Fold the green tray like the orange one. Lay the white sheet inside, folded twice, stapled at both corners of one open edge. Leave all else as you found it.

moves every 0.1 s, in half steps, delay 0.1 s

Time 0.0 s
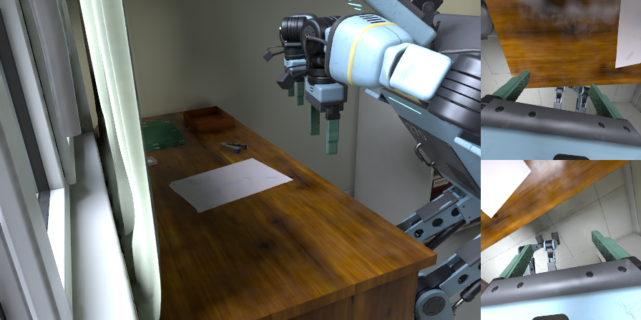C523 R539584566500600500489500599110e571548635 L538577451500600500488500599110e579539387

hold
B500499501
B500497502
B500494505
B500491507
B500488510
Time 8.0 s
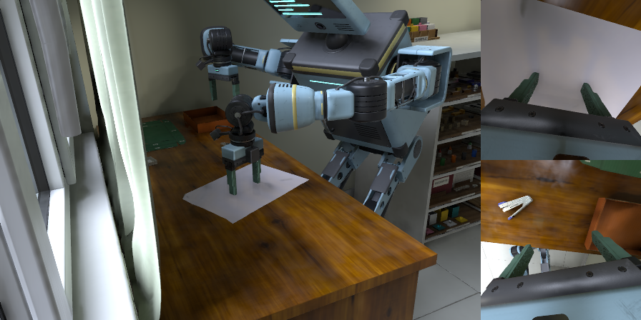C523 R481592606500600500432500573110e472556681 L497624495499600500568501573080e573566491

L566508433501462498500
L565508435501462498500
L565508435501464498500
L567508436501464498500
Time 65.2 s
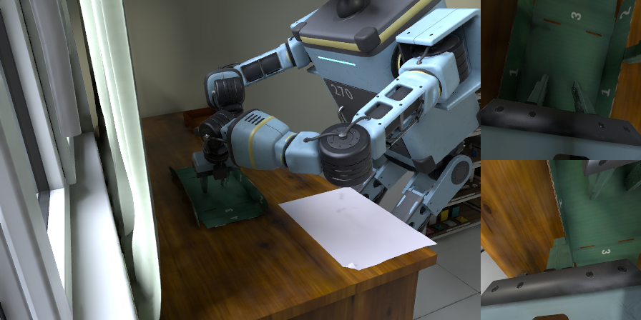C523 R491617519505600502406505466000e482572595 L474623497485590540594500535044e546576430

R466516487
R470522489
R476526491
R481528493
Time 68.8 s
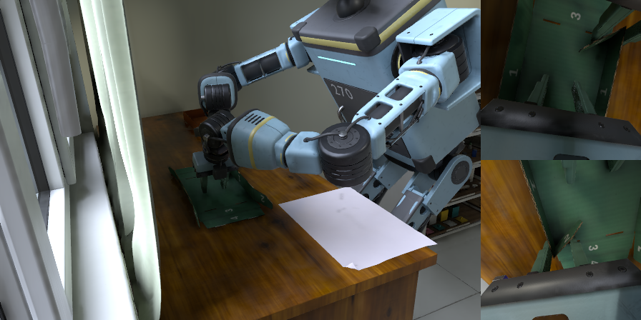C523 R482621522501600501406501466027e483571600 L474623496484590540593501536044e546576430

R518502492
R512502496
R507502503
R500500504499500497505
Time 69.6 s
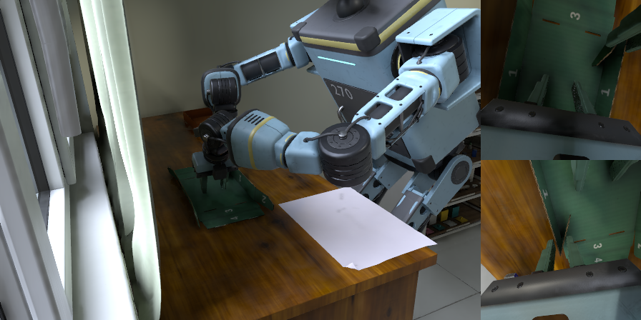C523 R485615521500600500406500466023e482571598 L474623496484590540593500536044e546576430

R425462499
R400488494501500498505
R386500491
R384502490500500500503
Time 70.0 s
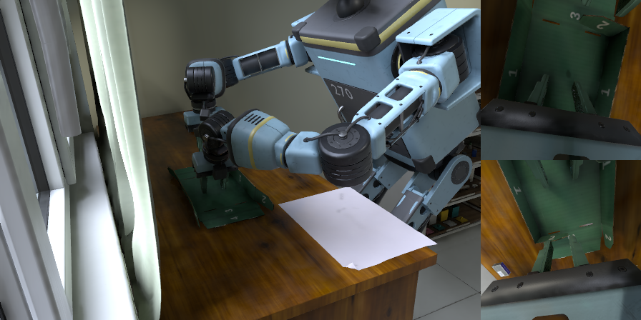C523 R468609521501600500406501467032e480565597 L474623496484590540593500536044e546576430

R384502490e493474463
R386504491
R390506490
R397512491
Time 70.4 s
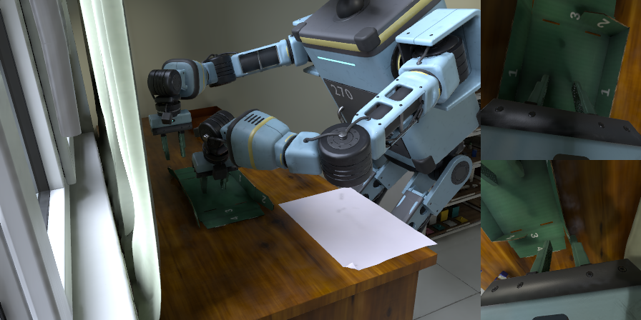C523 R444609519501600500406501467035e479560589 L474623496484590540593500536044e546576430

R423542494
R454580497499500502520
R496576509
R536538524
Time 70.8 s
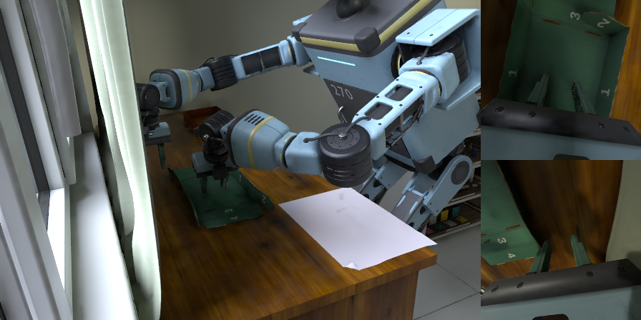C523 R431619519501600500406501467045e480561578 L474623496484590540593500536044e546576430

R564508524e495518575
R576504509e499512559
R568504483
R553504462501500498492
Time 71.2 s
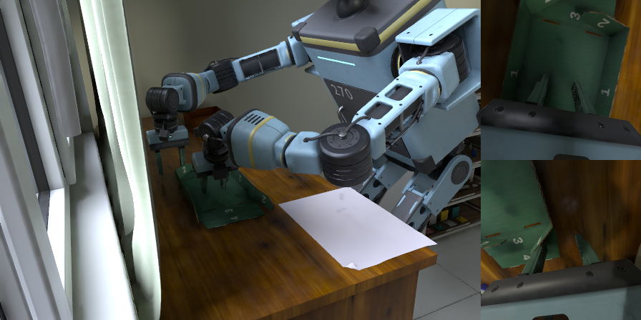C523 R445621522499600500406499467055e480565590 L474623496484590540593500536044e546576430

R538502450
R528504449501498498475
R513504456
R498502465500500500480
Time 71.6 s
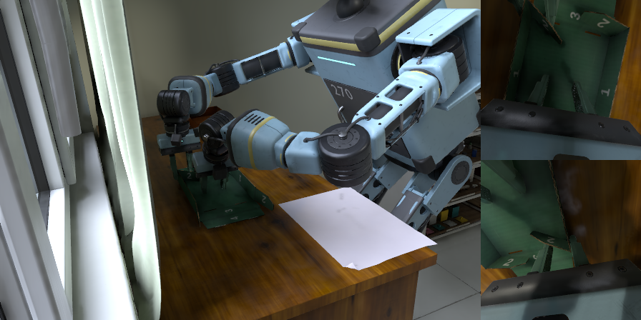C523 R452621512500600500406500466027e481567585 L474623496484590540593500536044e546576430

R493502474
R492502482
R486502492
R490502498498500499505
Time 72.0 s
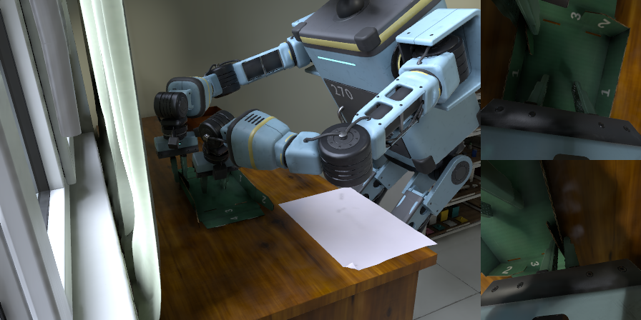C523 R451621508500600500406500466013e482566579 L474623496484590540593500536044e546576430

R495486502
R495466507
R495454509
R494454511501502498496
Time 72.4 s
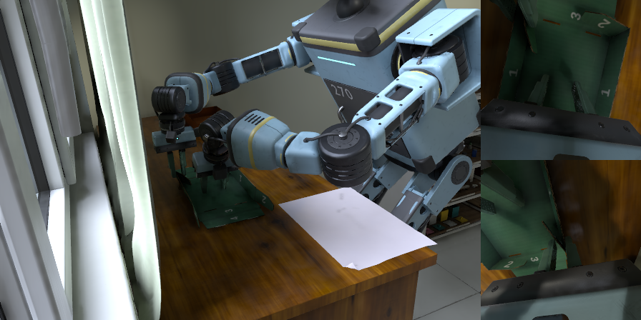C523 R450617508500600500406500466018e481565579 L474623496484590540593500536044e546576430

R495464536502532501500
R496480571501572503496e492496572
R495490597501598503500
R495492599501606503500
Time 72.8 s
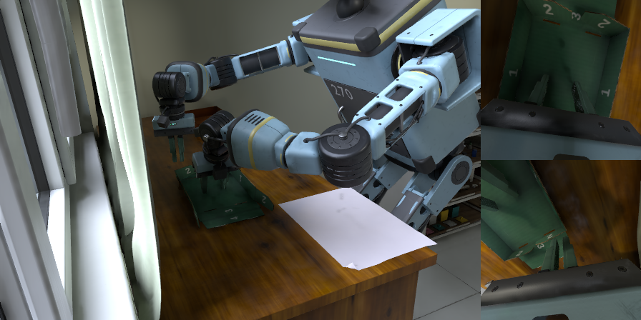C523 R450610519498600500400498500010e480562588 L474623496484590540593500536044e546576430

R496502595503606503500
R495516592503606503491
R495546571502606501500e515524555
R495576541501606503500
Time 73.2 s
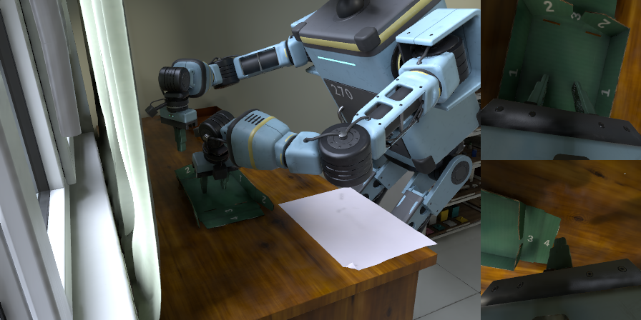C523 R449611539497600503429496571000e481566606 L474623496484590540593500536044e546576430

R497578514502576501500
R497558501502534501500
R497532497
hold
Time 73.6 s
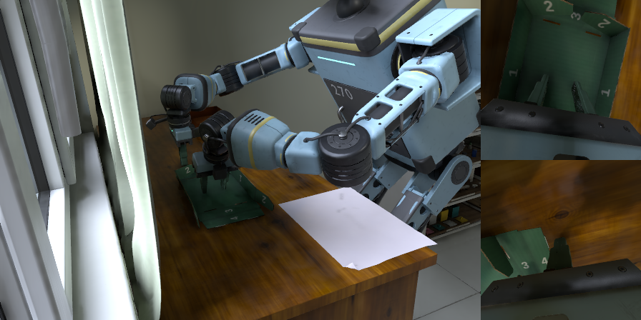C523 R449625542498600505467494594000e484572609 L474623496484590540593500536044e546576430

hold
R501506485
R501504475
R502504471498498499500
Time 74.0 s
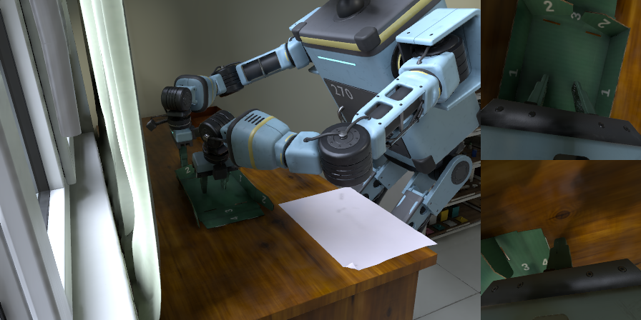C523 R449625541498600505467494594000e484573608 L474623496484590540593500536044e546576430

R504504478
R504502484
R503502486
R503498486
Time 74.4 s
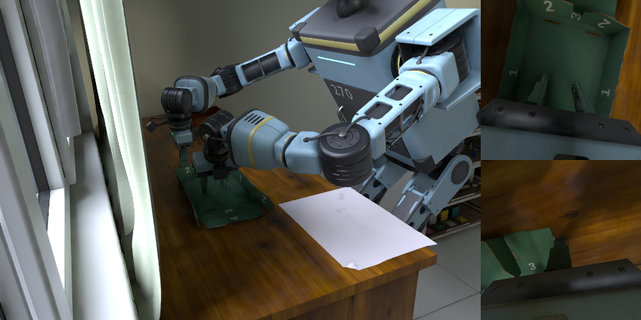C523 R450625538498600506467494594000e484573605 L474623496485590540593500536044e546576430

R503494486
R504486484
R505478482
R507474475
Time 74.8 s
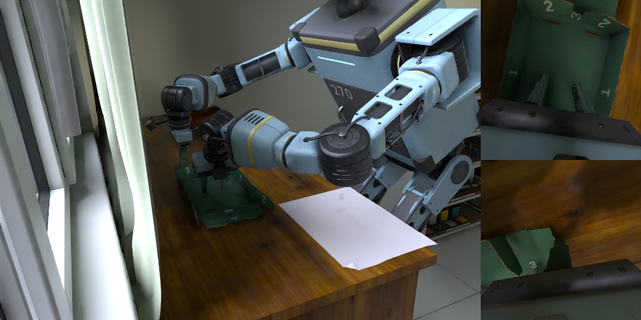C523 R450623538497600506467493594000e484573605 L474623496485590540593500536044e546576430

R508474473
R507484477
hold
hold
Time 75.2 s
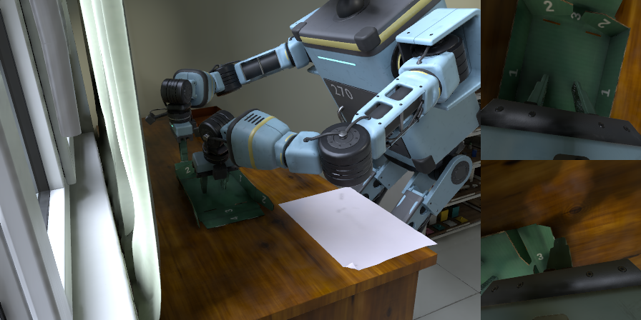C523 R451618535498600506467494594000e483571603 L474623496484590540593500536044e546576430

hold
hold
R505502482
R507500475
R509510471
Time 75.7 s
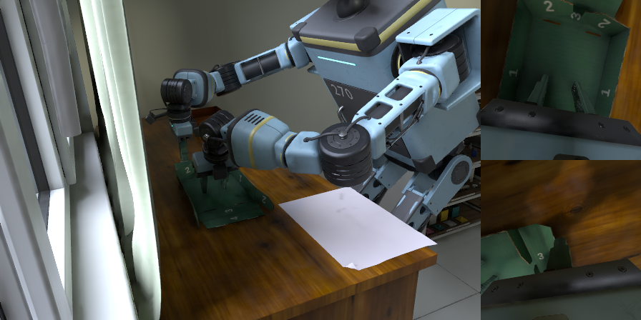C523 R451617535498600506467494594000e483571602 L474623496484590540593500536044e546576430

R507522477
R505526482
R503524486
R501492487
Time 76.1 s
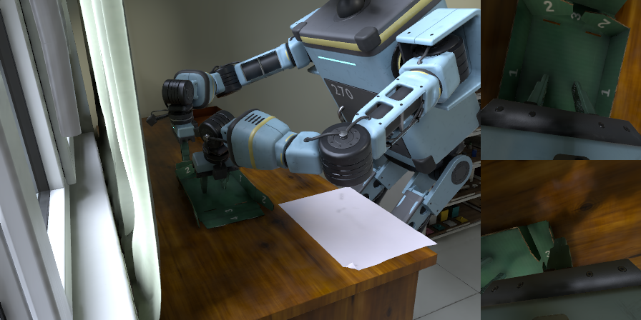C523 R453619530498600505466495594000e483572599 L474623496484590540593500536044e546576430

R502476488500500500512e494482493
R502468490
R502468490500500500524
R502472488
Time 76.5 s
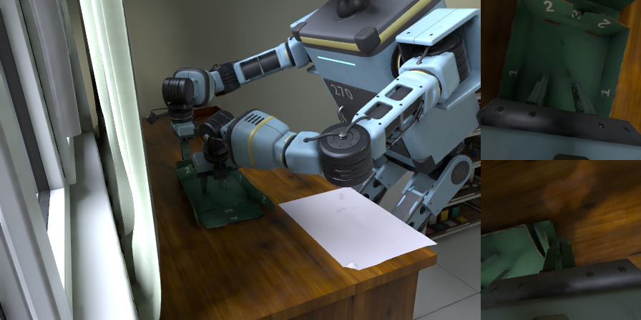C523 R453615528498600505466494594012e482569597 L474623496484590540593500536044e546576430

R504478484498500499510
R503486482
R504494478e495484485
R505502474e494480483
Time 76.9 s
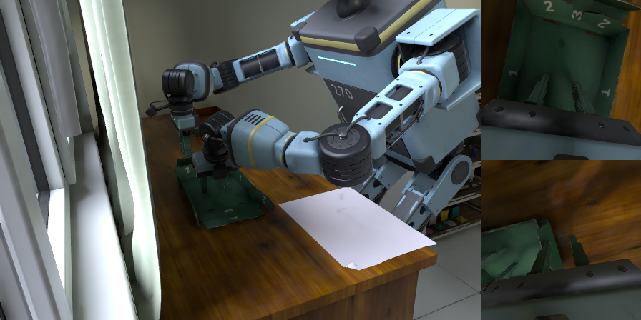C523 R454610525498600505466495594034e481567595 L474623496484590540593500536044e546576430

R506508472e496490481
R507516475494498498500
R506520479491498496500
R504522484
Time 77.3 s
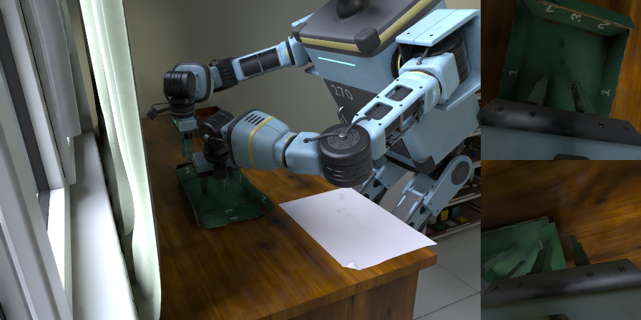C523 R456611520498600503466496594034e480565592 L474623496484590540593500536044e546576430

R502524490
R500528494
R500530496
R499534497
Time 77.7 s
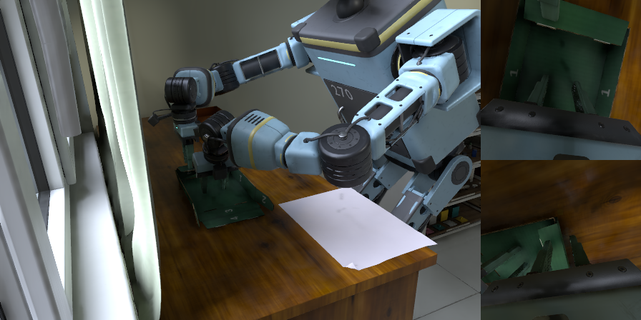C523 R457615517499600500466500594034e481568591 L474623496484590540593500536044e546576430

R499538497499500497496
R500538496
R499536497500500500484
R496524500502500501500
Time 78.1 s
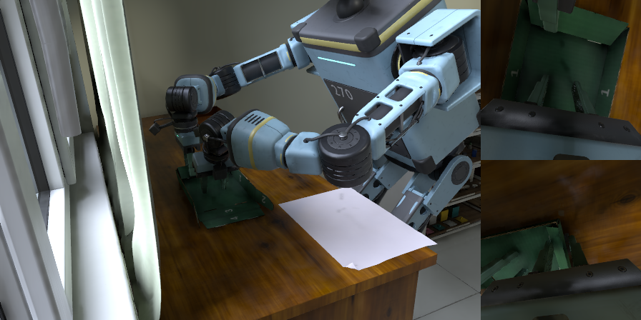C523 R458621516500600499466501594030e482571590 L474623496484590540593500536044e546576430

R495512502502500501491
R496508505
R497506503498500499497
hold
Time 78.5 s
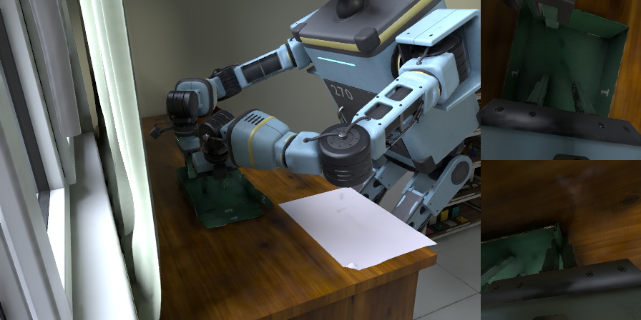C523 R457623517500600500466500594008e482572590 L474623496484590540593500536044e546576430

hold
hold
hold
R497506501500500500509
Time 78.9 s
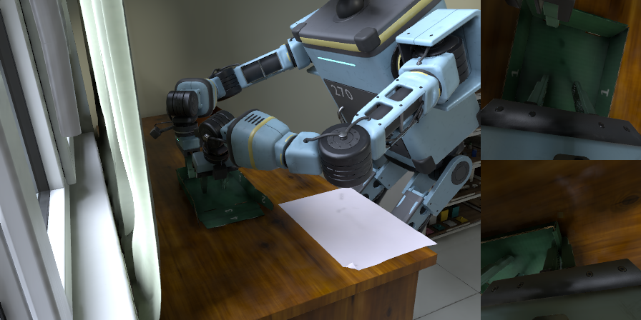C523 R457623517500600500466500594006e482572591 L474623496484590540593500536044e546576430

hold
hold
hold
hold
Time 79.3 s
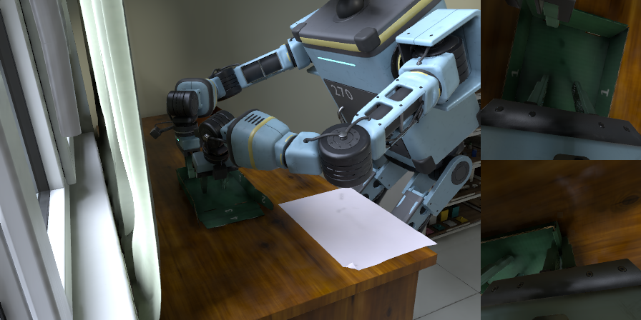C523 R457623517499600500466500594006e482572591 L474623496484590540593500536044e546576430

L501508503
L502490501498496499496
L510478502500486504500
L520470499505474510494
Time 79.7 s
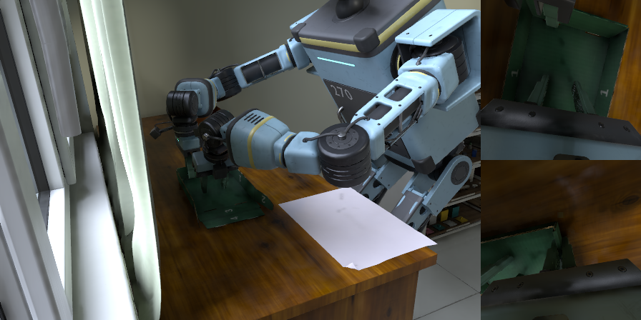C523 R457623517500600500466500594006e482572591 L474623497485591539593500537043e546576430

L524474498507466511500
L524474498507466511496
L523474500505466510500
L524474498505466510496
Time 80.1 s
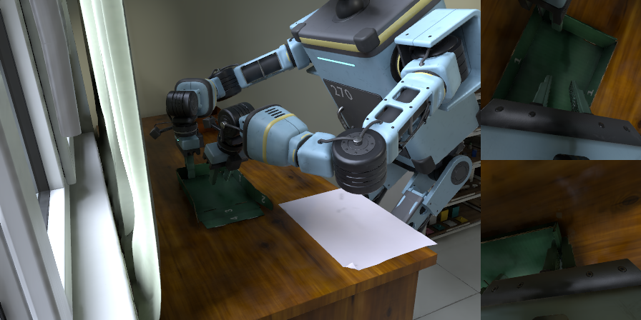C523 R457623517500600500466500594006e482572591 L479617497469587537583505556033e552577423

L523474502506466513500
L521476506506466513497
L518478513507466511500
L514482520505466510496
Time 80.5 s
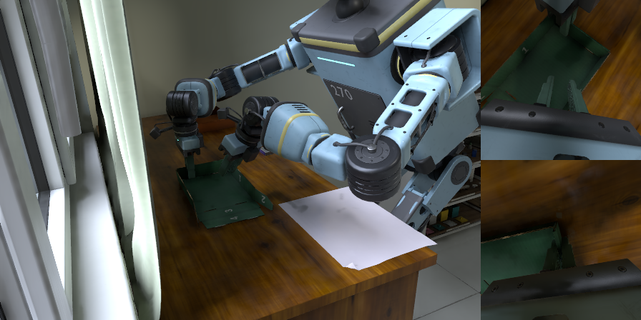C523 R457623517500600500466500594006e482572591 L484611497452582531565510575026e557579420

L504490529505466510500e486518527
L495496535507466511496
L489500534507466511500
L486502531507466511497
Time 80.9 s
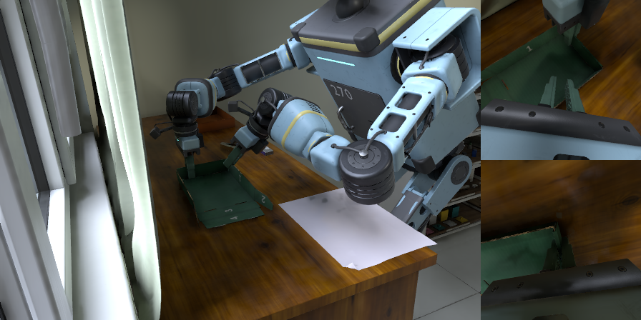C523 R457623517500600500466500594006e482572591 L485608503439577520543511590018e555584425

L486504531505466510500
L486504531504466512496
L485504533506466513500
L486504531506466513500
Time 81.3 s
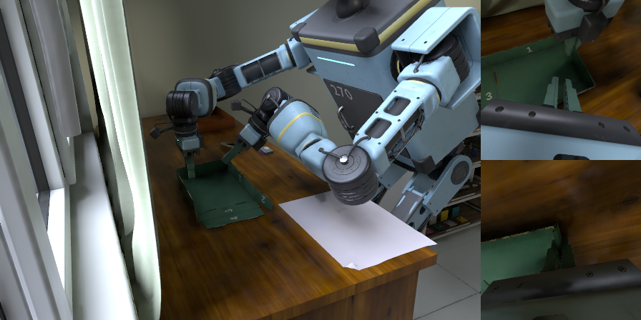C523 R457623517500600500466500594006e482572591 L482608510429571506518510598011e550590437

L488504532505466510500e480516563
L486504531505468510496
L488504532505468510500
L489506530506466513495
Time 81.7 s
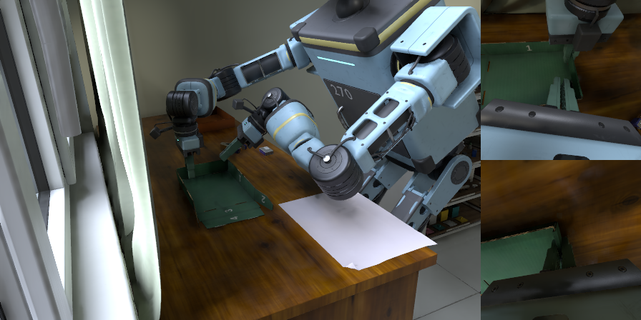C523 R457623517500600500466500594006e482572591 L479609517424564491493506600004e546594451

L489504530506466513500
L489508528505468510500
L495520519502480505500
L499532508e504508512
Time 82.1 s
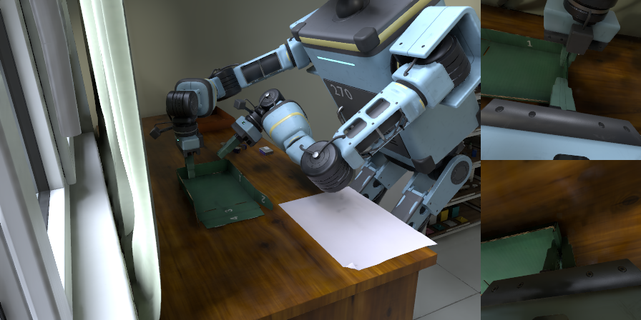C523 R457623517500600500466500594006e482572591 L477610523423558474468501595000e544597466

L500524500
L499514497
hold
hold
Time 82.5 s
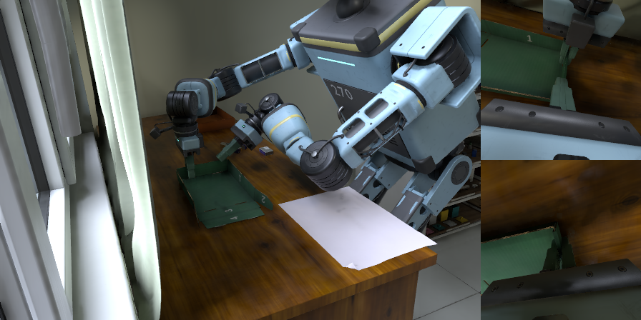C523 R457623517500600500466500594006e482572591 L477613524422556472465500594000e545598468

hold
hold
hold
hold
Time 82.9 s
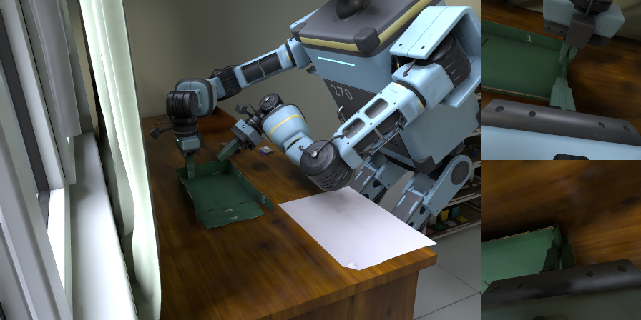C523 R457623517500600500466500594006e482572591 L477613524422556472465500594000e545598468

L499516497
R499504502501500498524 L499518497
hold
R497502501500500500500 L499518497
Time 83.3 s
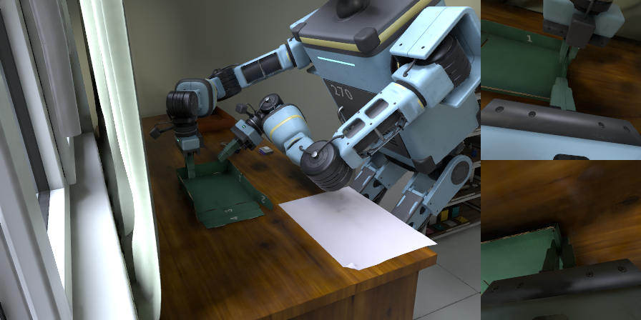C523 R457624517500600500466500594015e482572591 L477613524422556472465499594000e545598468

hold
L499516497
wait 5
R498500499
hold
R500500500
hold
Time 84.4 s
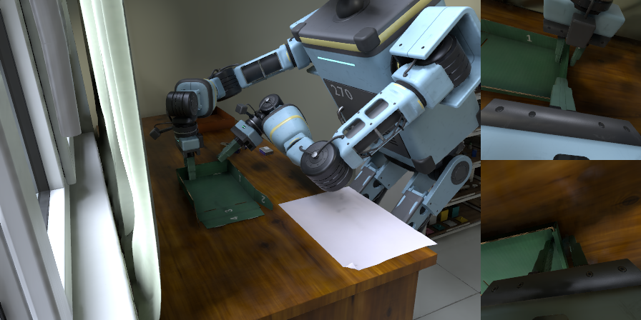C523 R457624517500600500466500594030e482572591 L477613524422556472465499594000e545598468

hold
L509488486
L523464472
L533456453e503492454
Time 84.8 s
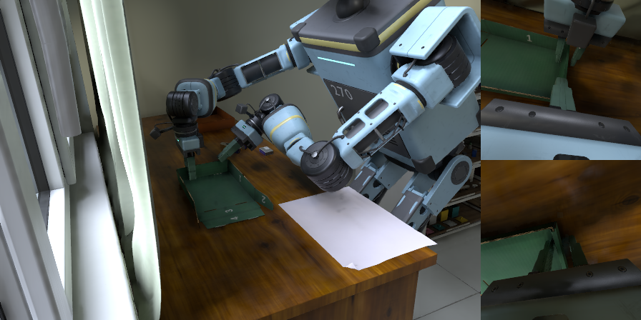C523 R457624517500600500466500594030e482572591 L478612523423557472466500594000e545598467

L539468438500500500500e512496440
R500500500 L540478429e521502433
R500494500 L539484431499502497510e526502433
R500462500 L535484443493518489500e521490429
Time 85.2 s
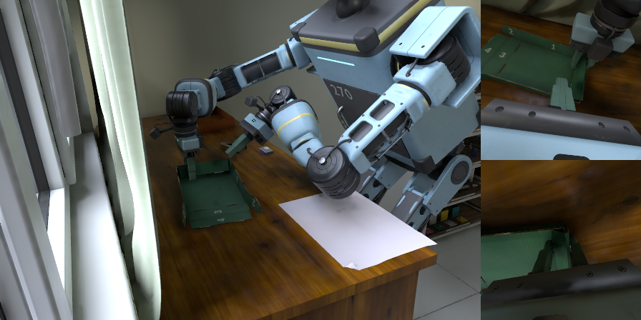C523 R457624517500600500466500594031e482572591 L486605511423557472466500594000e547598455

R506432496 L530486454489534479514e518478425
R531444480 L530490460487542473500
R557482464 L534500462485542471510
R556534470 L538506463485542471500
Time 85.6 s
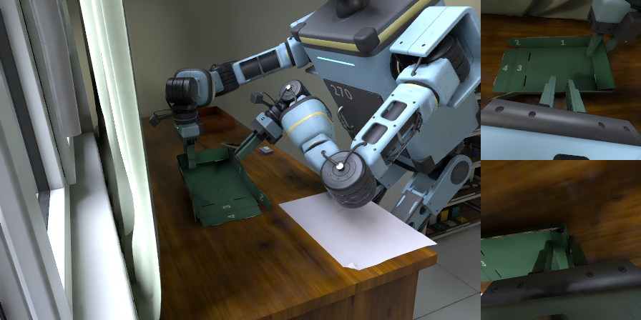C523 R460613516500600500466500594031e481568590 L493602501426566484487509599020e552594439

R540568485e511532493 L539510464487542472510
R519574496e510528502 L541512464488542470500
R505556498 L541512464486542469510
R500530500 L542512462485544471500
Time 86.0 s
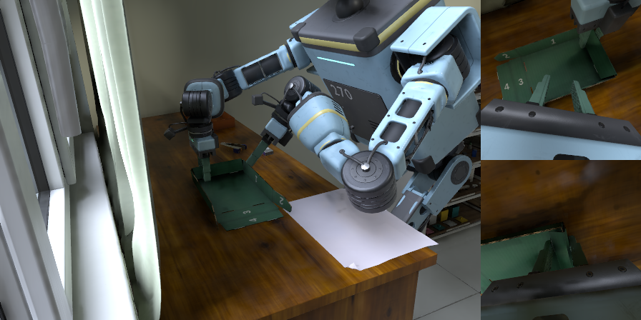C523 R469624512500600500466500594030e483574588 L501604492440580498521518596040e558589425

L541514460487544472504
L539514459487542472500
L541514460488542470500
L541518460486542469500
